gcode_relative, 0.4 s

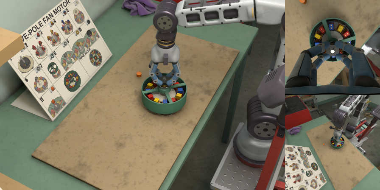R 661 110 122, 0 0 -100, -89 -46 0, 12, tips 19 -14 146, 18 14 145, -18 15 145, -18 -14 146. Base. Camera 240 1013 1005, 35 -63 -70, -88 -48 -1

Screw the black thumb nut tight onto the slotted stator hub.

G91 G1 X0.2 Y-0.3 Z0.8 A0.0 B0.0 C1.9 S14.1
M100 (thumb) 0.1 -10.1 3.7
M100 (index) -1.0 14.3 5.2
M100 (middle) -1.0 14.3 5.1
M100 (ring) -1.0 -15.0 6.0
